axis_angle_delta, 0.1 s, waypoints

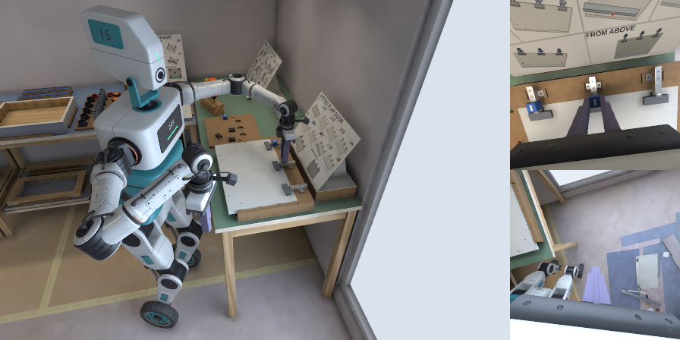R 379 -340 279, 0 0 -100, 0 -100 0, 0. L 546 293 96, 0 0 -100, 40 -92 0, 24. Base. Camera 636 -933 1028, -14 76 -64, 98 19 1

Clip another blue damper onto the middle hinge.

right position: 0.0 0.0 0.0; rotation: 0.82 0.57 -0.08 0.2
left position: 0.0 -0.1 -0.4; rotation: -0.33 -0.94 -0.05 0.3; gripper: 0.0
base: 0.0 0.0 0.0
